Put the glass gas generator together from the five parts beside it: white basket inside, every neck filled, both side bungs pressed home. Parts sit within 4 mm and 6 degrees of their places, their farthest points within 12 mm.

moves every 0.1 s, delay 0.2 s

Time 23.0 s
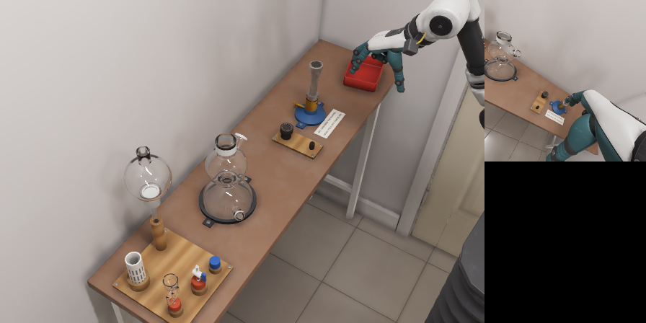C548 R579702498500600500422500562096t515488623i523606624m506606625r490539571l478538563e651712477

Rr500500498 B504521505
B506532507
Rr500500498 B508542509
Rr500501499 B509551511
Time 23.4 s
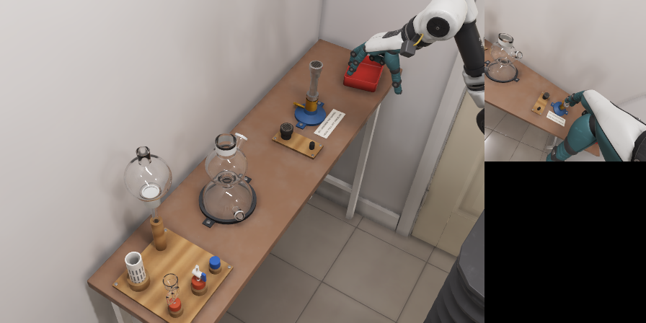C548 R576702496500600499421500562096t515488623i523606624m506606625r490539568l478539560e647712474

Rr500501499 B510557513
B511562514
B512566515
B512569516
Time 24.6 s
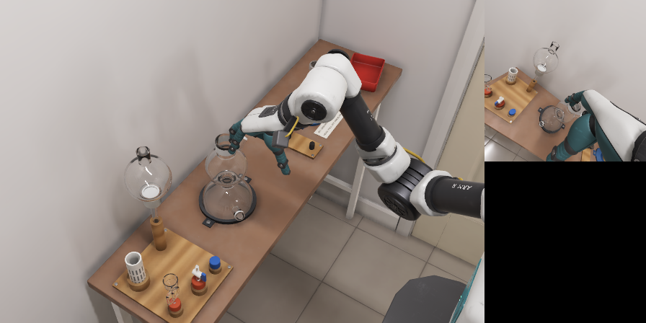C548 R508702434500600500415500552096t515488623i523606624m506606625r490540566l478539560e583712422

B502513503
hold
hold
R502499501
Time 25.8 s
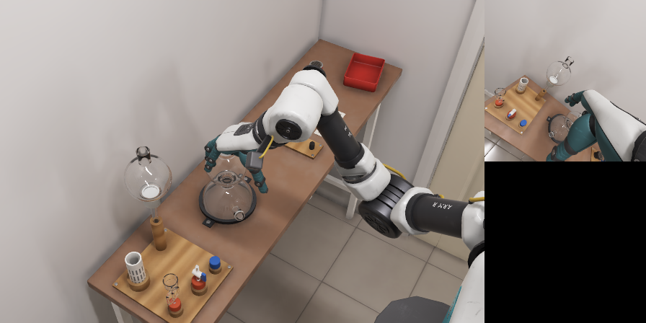C548 R499702424500600500414500551096t515488623i523606624m506606625r490540566l478539560e574712413

R499500498499502500500t500510501i500486501m500489500
R499502499497505500500t500512501i500485501m500488500
R498506500494510501500t500514501i501487500m500488500
R497509501491514501500t500512500i501489500m500488500
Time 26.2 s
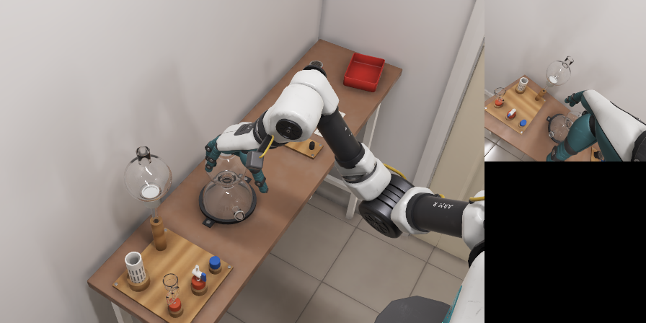C548 R499703425500600499414500551096t515490624i523602625m506604625r490540566l478539560e574712413

R496512501488519501500t500511500i500495500m500488500
R495515501486523501500t500505500i500495500m500495500
R495517502484525501500t500501500i500499500
R496518502484526501500t500510500i500494500m500496500r500500498l501500498
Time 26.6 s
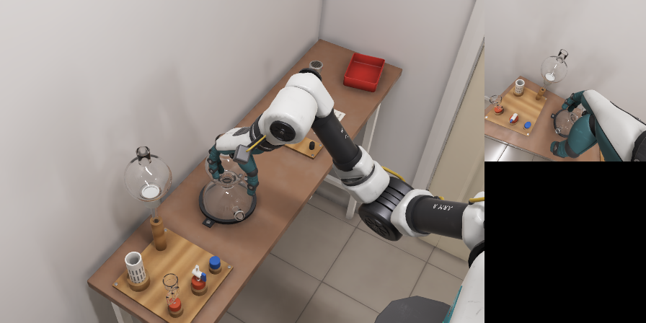C548 R498706425498599487425507566064t515507624i524585626m506587625r490540566l478539560e573713412

R496517502484526501500t500502500i500499500m500497500r500500499l501500499
R496517502484527501500t500511499i499494500m500494499r500500499l500500499
R497517503485527501500t500497500i500502500m500501500r500500501l500500501
R497517503485527501500m500501500
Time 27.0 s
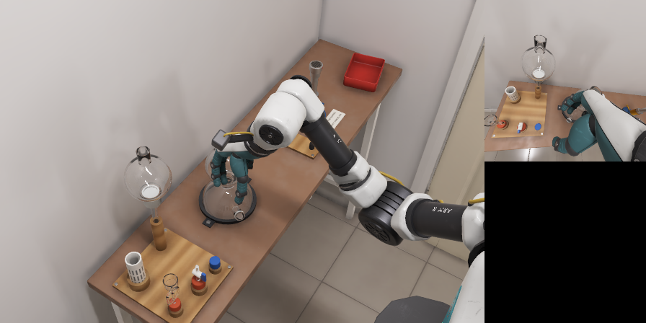C548 R496714425488594468452523585053t515514625i524581625m506583625r490540565l479539559e574714410

R498517503485527501500
R498516502485527500500
R499515502486527500500
R498515502486527500500
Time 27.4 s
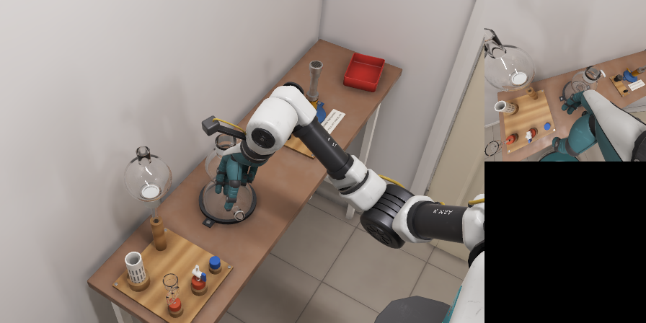C548 R494721427473585455485542590056t515512625i524582625m506582625r490540566l479539560e575716410

R498514503486528499500
R498513502486528499500
R498512501486528498500
R498511501487528498500
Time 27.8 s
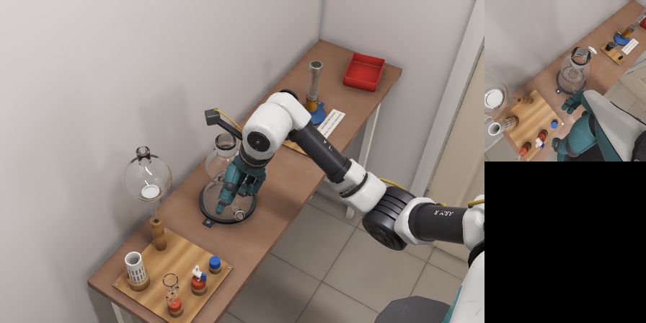C548 R492728428455576453517559579057t515511625i524583625m506583625r490540566l479539560e575716409

R497509501487528498500
R497509500487528498500
R496508499486527497500
R495507498486527497500
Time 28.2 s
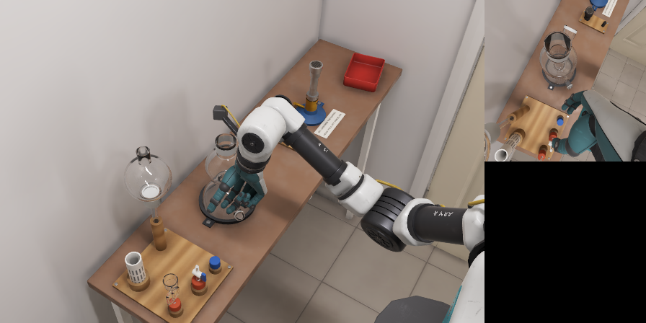C548 R491732429440569460545571554057t515511625i524583625m506583625r490540566l479539560e575717409

R494505497486527497500
R494505495486528497500
R493504494486528497500
R492503494486527497500
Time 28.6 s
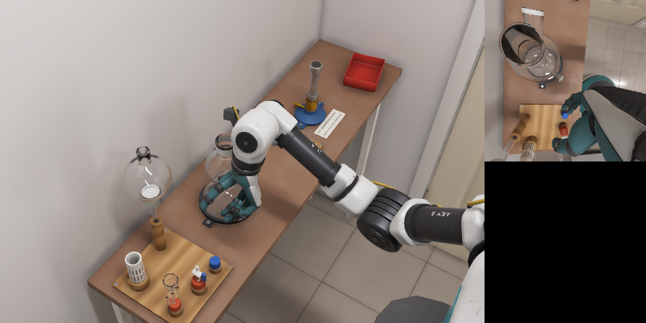C548 R488736429430565471562576519057t515511625i524583625m506583625r490540566l479539560e572716408

R490502493486527497500
R489501492485527497500
R488500490485527497500
R488499490485528497500
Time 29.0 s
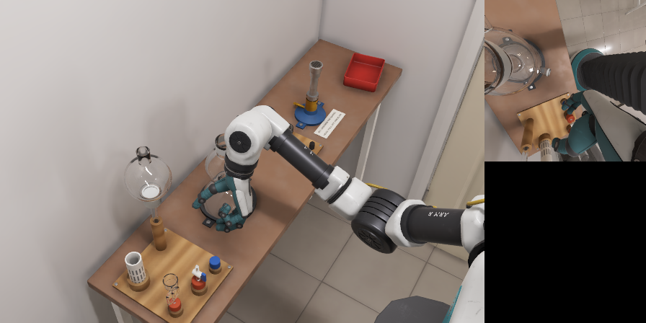C548 R485738428424564487565573479057t515511625i524583625m506583625r490540566l479539560e569715407

R486499489486527498500
R485499487486527498500
R484499486485527498500
R484498486485527499500
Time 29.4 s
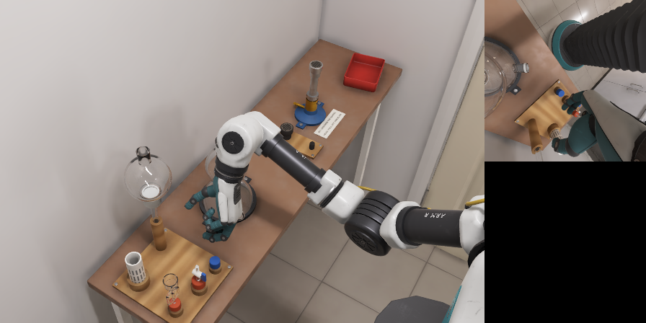C548 R479738425425566502553562442057t515511625i524583625m506583625r490540566l479539560e566715405

R482498485486528499500
R482497485486528499500
R481497484486527499500
R480497484486527499500
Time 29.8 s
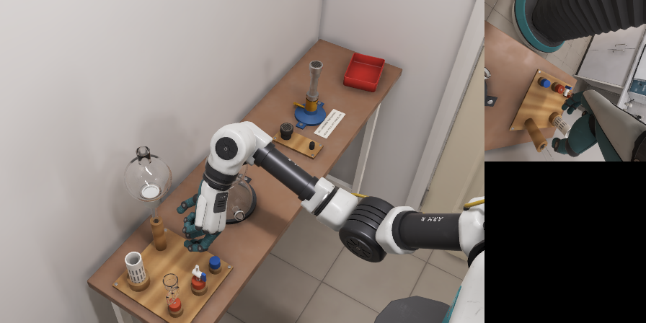C548 R473739421430570516526546415057t515511625i524583625m506583625r490540566l479539560e563716402

R478498482486528499500
R478498482487528500500
R478498482487528500500
R478497482487527500500
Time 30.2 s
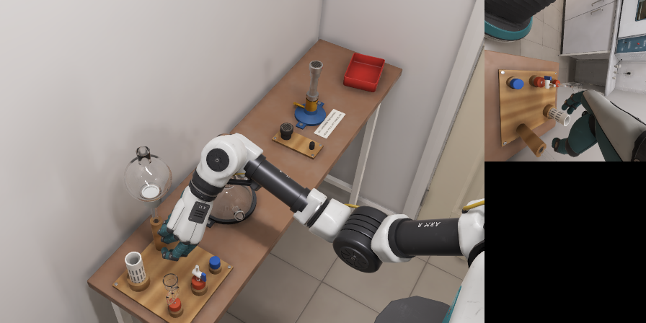C548 R465738415440575527492528404057t515511625i524583625m506583625r490540566l479539560e559717397

R477498482487527500500
R478500484488526499500
R481502487489523499500
R485501490491519500500
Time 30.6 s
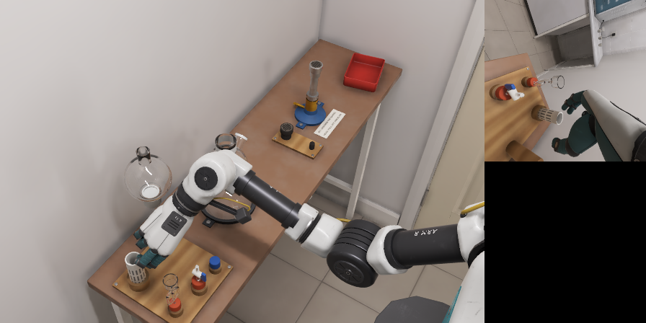C548 R456738408452581533456511411057t515511625i524583625m506583625r490540566l479539560e556718390

R492501494495511501500
hold
hold
hold
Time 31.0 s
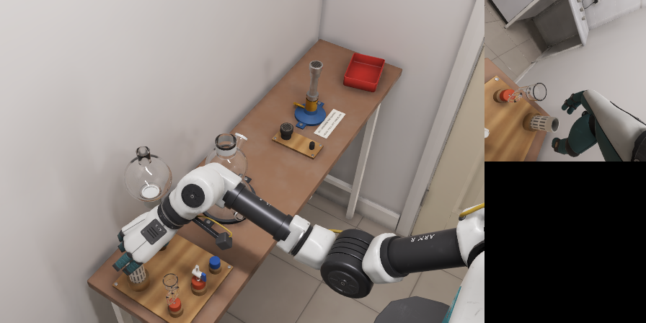C548 R450740405462586534434501425057t515511625i524583625m506583625r490540566l479539560e553718385

hold
hold
R501497497
hold
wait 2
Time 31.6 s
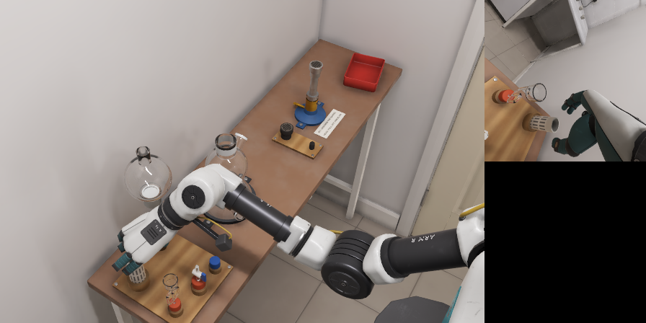C548 R450740405462586534434501425057t515511625i524583625m506583625r490540566l479539560e553718385

R499500499499502499500
R497501499498504499500
R498501498499504500500
hold
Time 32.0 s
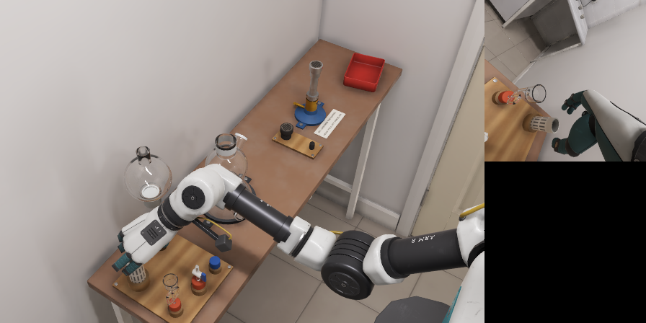C548 R450740404463586534433500426057t515511625i524583625m506583625r490540566l479539560e553718384

hold
R500498499
R500498499
R499500500t500505500i500495500m500495500
R498504501
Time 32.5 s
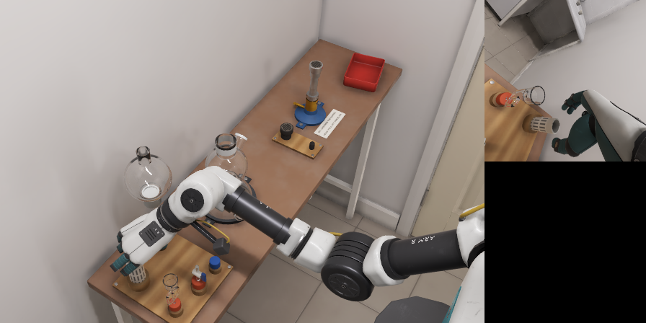C548 R449741404464586535431500428057t515511625i524583625m506583625r490540566l479539560e553718384

R496510503t500505500i500495500m500495500
R494514504500500500500t500504500i500495500m500495500
R494516505t500504500i500495500m500495500
R495513504t500504500i500495500m500495500
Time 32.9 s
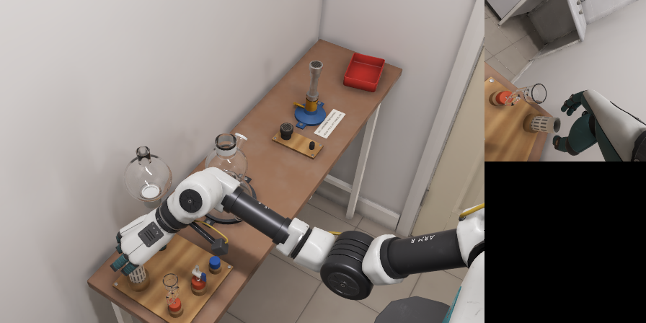C548 R448743405464586535431500428047t515516625i524578625m506578625r490540566l479539560e552718384

R497508502500500500500t500504500i500495500m500495500
Rt500504500i500495500m500495500
Rt500505500i500495500m500495500
R501498499t500505500i500494500m500495500
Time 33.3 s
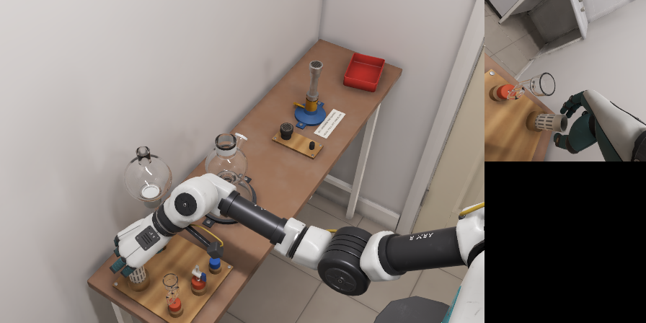C548 R446749407464587534431500428037t515520625i524572626m506572625r490540566l479539560e551716386

Rt500502500i500494500m500495500
Rt500504499i500498499m500498499
Rt501512497i499496498m500497498r500500498l500500498
Rt501519495i499493498m500494497r500500497l501500497
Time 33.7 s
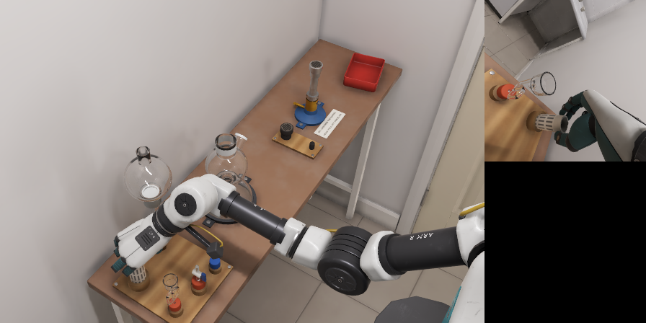C548 R446749407464587534431500428029t515523625i524567626m506567626r490540566l479539560e551716386

Rt501518495i499492498m500493497
Ri499490498m500492498r500500497l501501497
Rm500491497r500500497
Rl500500498
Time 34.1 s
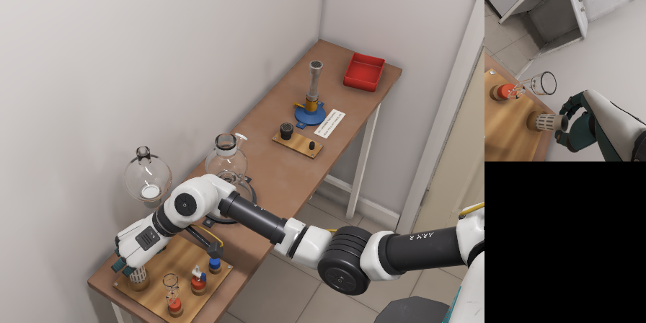C548 R446749407464587534431500428027t515525624i524567625m506567625r490540563l479539557e551716386

Ri498490497r500500497l500500498
hold
R500493499r500501497l500501498
R500487499
R501478499
R503472498m500492497r500501498l500501498
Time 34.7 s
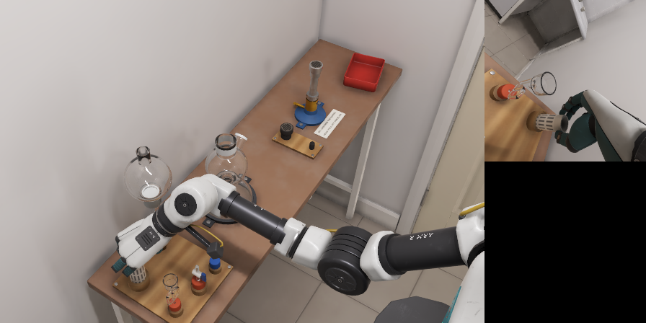C548 R446749407464587534431500428027t515525624i524567625m506566625r490540559l479540553e551716386

R511464499500499500500
R520460500
R529460502500498500500t502517496r499502499
R534462505
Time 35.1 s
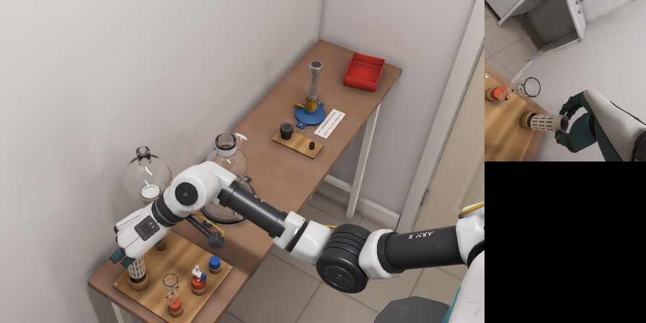C548 R448738407464587534431500427027t515525624i524567625m506566625r490541557l478541551e551716387

R535464509500498499500
R536465513
R533466518500499499500
R532467522
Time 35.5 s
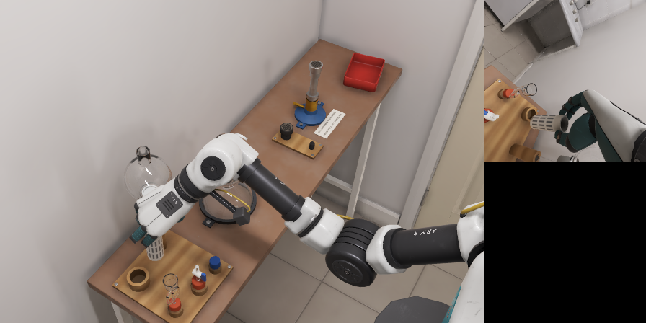C548 R460723410463587533433500426027t516525624i524567625m506566625r490543556l478542551e556717392

R529467527500499499500
R527468530
R524470533
R523472536
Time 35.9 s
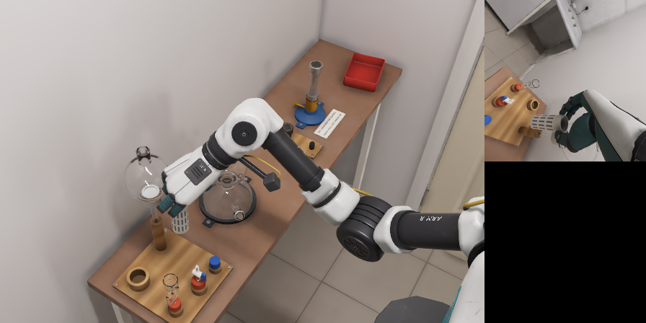C548 R473711419463587533434500425027t516525624i524566625m506566625r490543556l478542551e563714404

R520474538500501500500
R518476540
R517478542501501499500
R517480543501502499500
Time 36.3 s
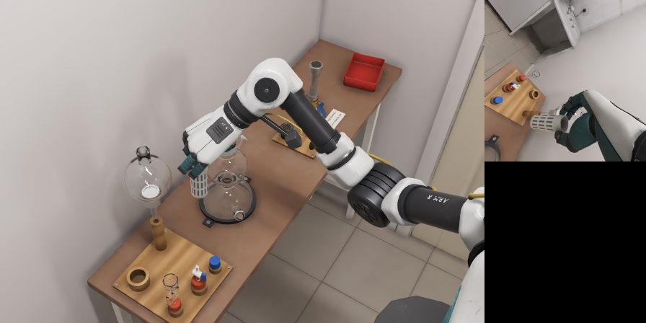C548 R482700433463587533434500425027t516525624i524566625m506566625r490543556l478542551e569705417

R516484543500502500500
R515487543
R514492539500501501500
R512497532
